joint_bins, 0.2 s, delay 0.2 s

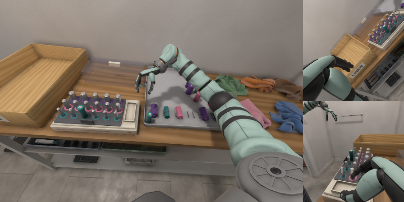R joints 59 53 -24 75 -97 113 131, 510 -205 955, -63 41 -66, 53 84 2, 22, tips 13 16 104, 13 63 105, 5 37 62. L joints -24 102 57 99 142 -87 11, 439 431 1094, 0 0 -100, -87 50 0, 81, tips 13 10 103, 18 -89 104, 3 -90 105. Torso joints 182. Base. Head -27 37. Camera 177 -39 1298, 58 -36 -73, -44 -89 9

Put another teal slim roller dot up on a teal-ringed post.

126 144 118 118 129 143 93 68 128 128 128 128 128 128 128 128 128 128 128 128 128 128 128 128 255 128 128 128 128 128 128 128 128 128 128 128 128 128 128 128
